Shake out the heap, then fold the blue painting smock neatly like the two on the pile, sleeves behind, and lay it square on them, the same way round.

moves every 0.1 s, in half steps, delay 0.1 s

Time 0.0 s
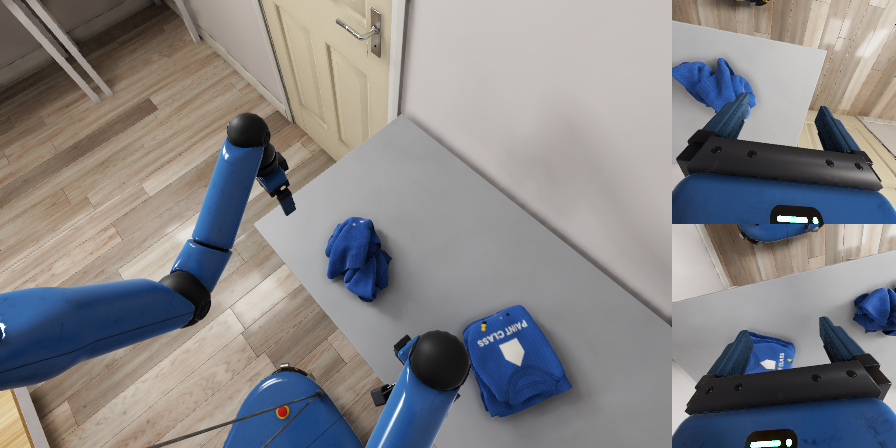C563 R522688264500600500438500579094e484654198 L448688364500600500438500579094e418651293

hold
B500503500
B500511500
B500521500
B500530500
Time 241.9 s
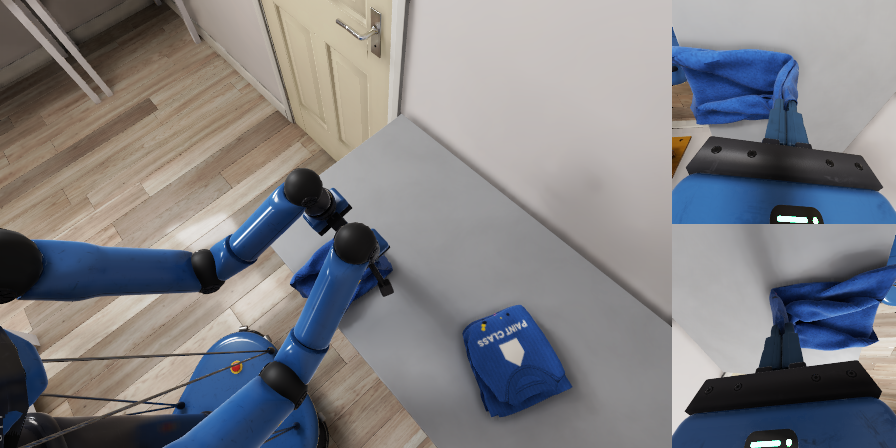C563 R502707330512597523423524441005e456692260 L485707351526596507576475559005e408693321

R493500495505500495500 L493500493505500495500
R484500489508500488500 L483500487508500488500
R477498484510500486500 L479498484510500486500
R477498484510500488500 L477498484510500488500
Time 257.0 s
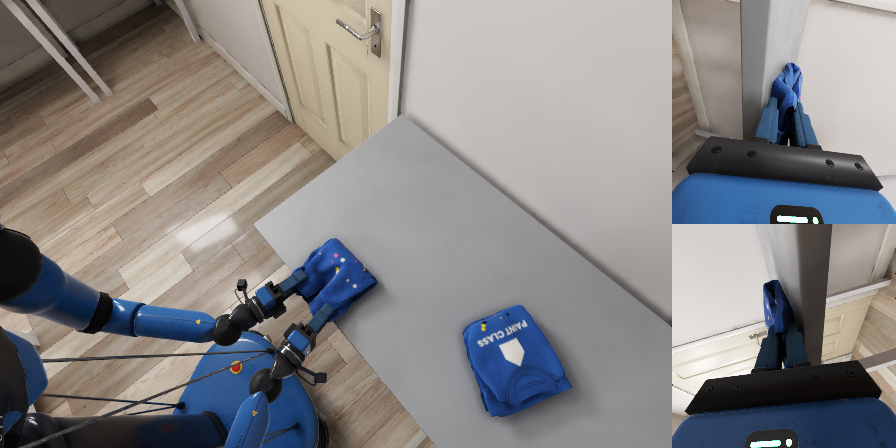C563 R475734308561517578486598489013e415706188 L458734329577517561514402511020e334708303

R498504498
hold
hold
R502500500500500500495 L500500500500500500494
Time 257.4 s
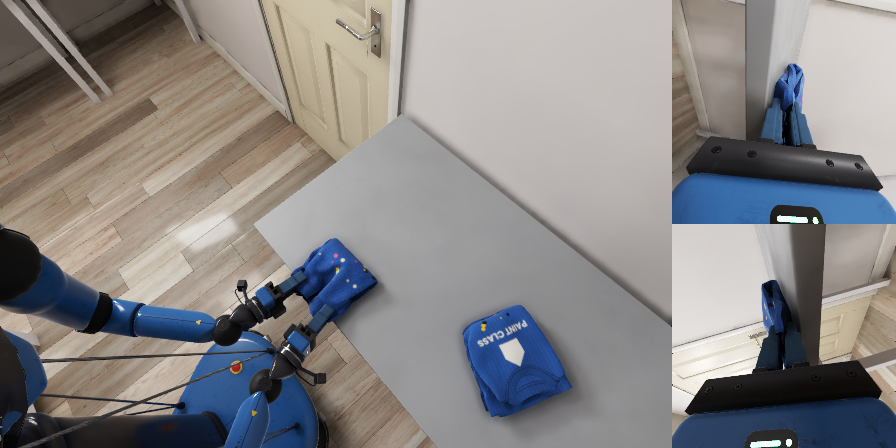C563 R474735308561517578486598489011e415706188 L457735329577517561514402511012e334708303

R502500500500500500495 L500500500500500500494
L500500500500500500495
L500500500500500500495
L500498500500500500495
hold
L500500500
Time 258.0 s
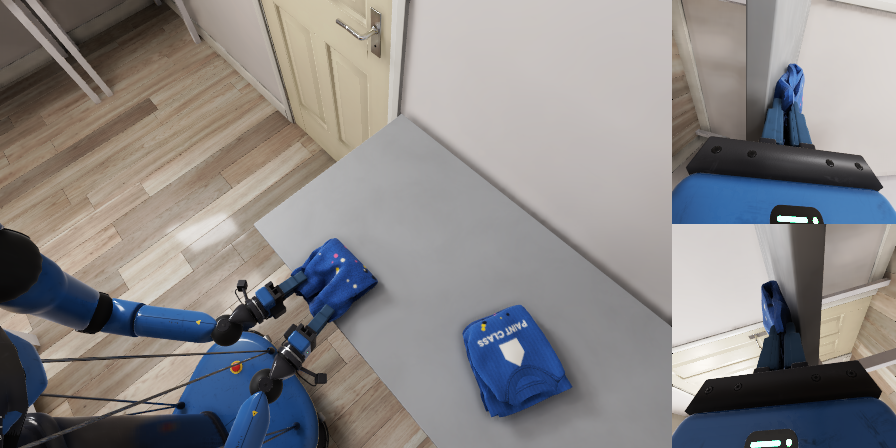C563 R475735308561517578486598489009e415707188 L457735329577517561514402511010e334708303

hold
hold
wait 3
R502490500497500505500 L500490502497500505500
R504480499492500510500 L500482502492500510500
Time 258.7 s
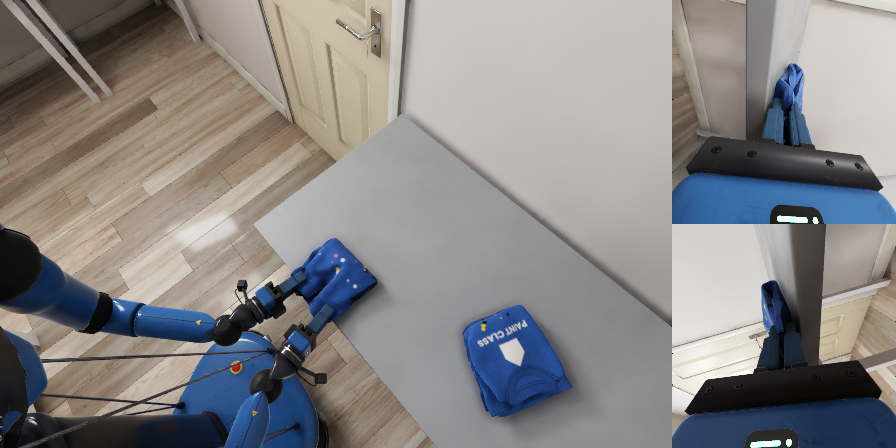C563 R475735308561518578486598489009e415707188 L457735329577518561514402511010e334708303

R504476501490500512500 L503478504490500512500
R504478501492500512500 L503478506492500512500
R505478503492500512500 L503476506492500512500
R507476505490498512500 L505476505490500512500
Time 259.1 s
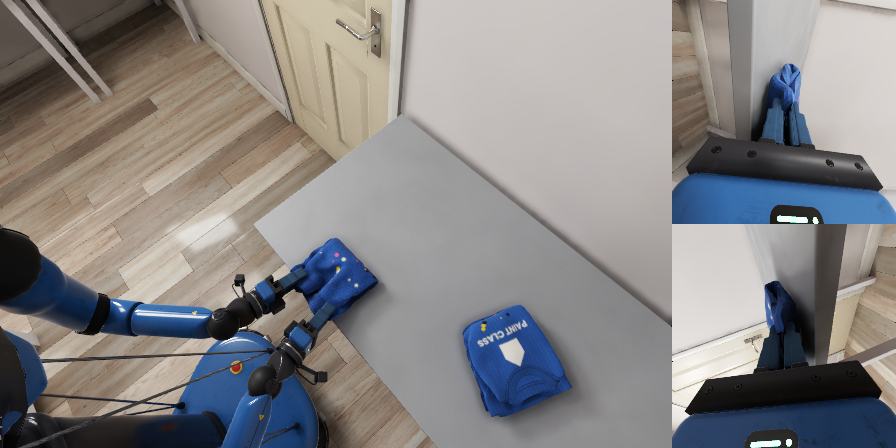C563 R475730308559527576478596483009e414706188 L458731330576528559522404517010e334708302

R509474504488498514500 L508474509490500514500
R511472504488500514500 L508472511489500516500
R514472508486500515500 L508470513487500517500
R518470509487500517500 L513470514487500517500
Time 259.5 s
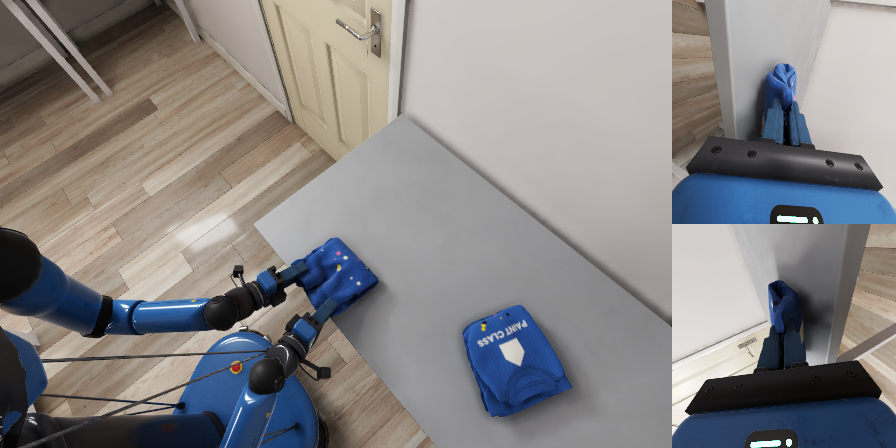C563 R478724309555540573467591474009e414707191 L459724332571542556533409526010e337709301

R520470511487500517500 L515470518487500517500
R521470513487500517500 L515470518487500517500
R521472513487500517500 L515472518489500516500
R519474513487500517500 L517474515489500516500
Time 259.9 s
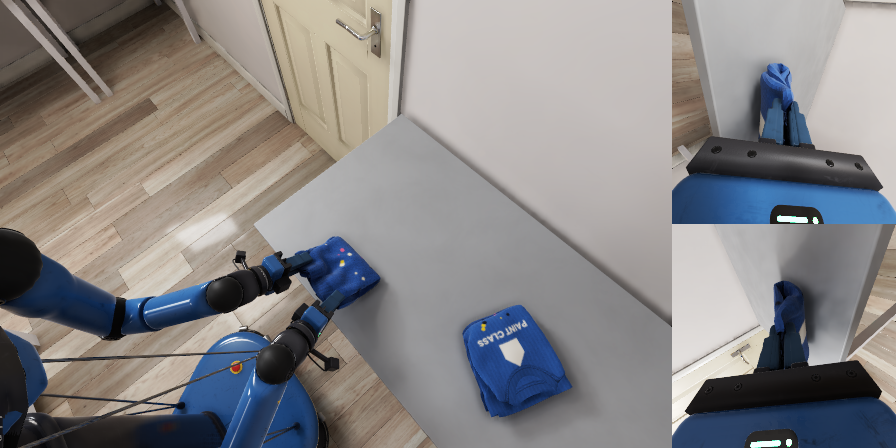C563 R482718311548554569456583466009e417710202 L463718336566556551544417534010e347711299

R519476513486500515500 L517474515489500516500
R519476513488502514500 L517476515489500516500
R519478515488502514500 L519478515488500514500
R521480516488500514500 L519480517488498514500
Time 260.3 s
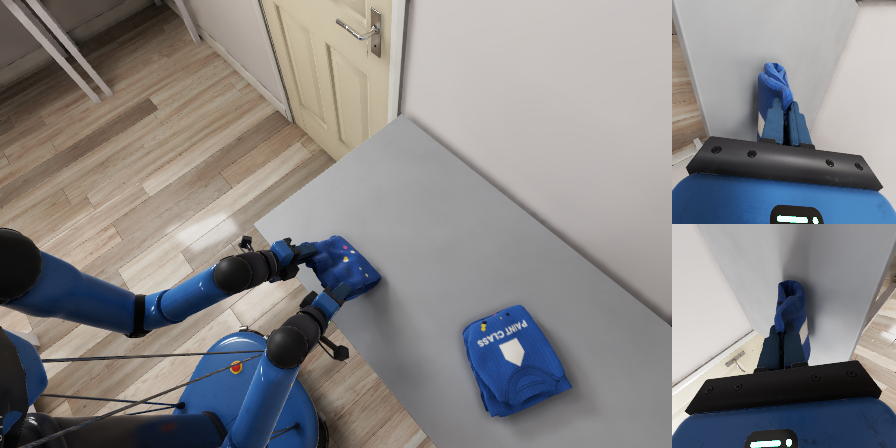C563 R486712314542565564447574459009e424711215 L467712339559567546553426541010e361711301

R523480516488500514500 L519480517488498514500
R521482516488500514500 L521480516488500514500
R521482516488500514500 L521482516488500514500
R521482516488500514500 L522482518489500516500
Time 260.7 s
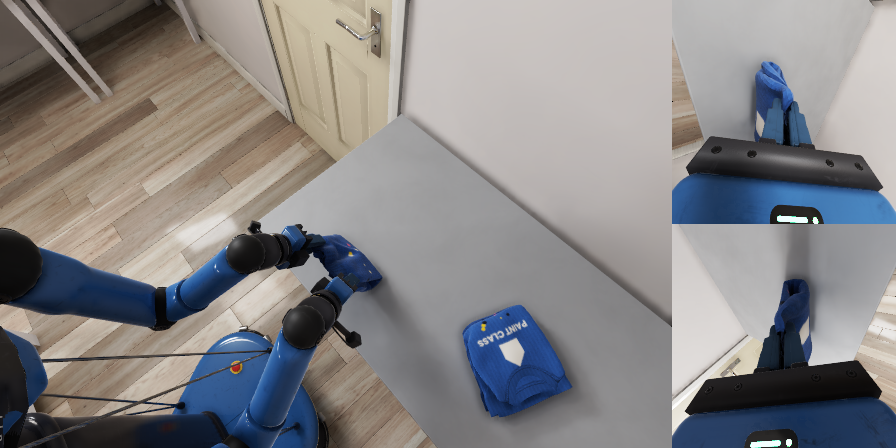C563 R491708318534574558440564453009e433710228 L471708343551577539560436547010e376709304

R522484518488500514500 L522484518489500516500
R522486518488500512500 L521486516490500514500
R514490510493500507500 L512490510493500507500
hold
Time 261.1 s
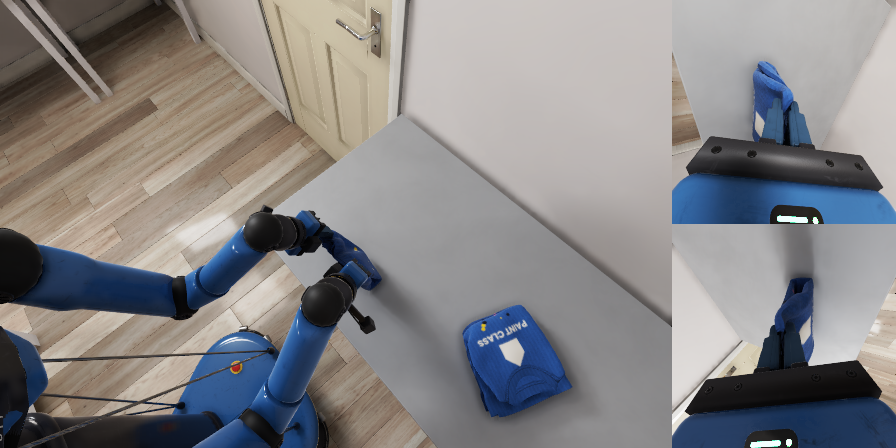C563 R495705321527581552434555448009e442706240 L476705346543584534566446551010e390705309

hold
R498498498 L498498498
hold
hold
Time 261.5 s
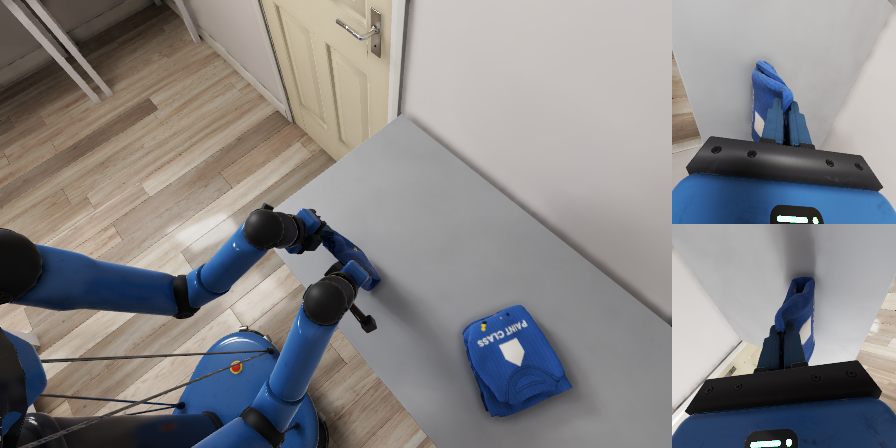C563 R495705322526582551434554448009e443705241 L476705346542585533567447552010e391704310

L502502502
R500500500
R500500500 L500500498
hold
